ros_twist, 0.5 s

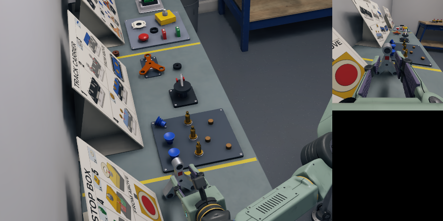R 803 224 87, 14 -96 -26, -99 -15 4, 38. Camera 929 915 923, -11 -75 -66, -97 21 -8

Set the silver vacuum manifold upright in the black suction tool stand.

twist: {linear: {x: 0.004, y: -0.039, z: -0.010}, angular: {x: 0.00, y: -0.02, z: 0.00}}
gripper: {position: 0.037}
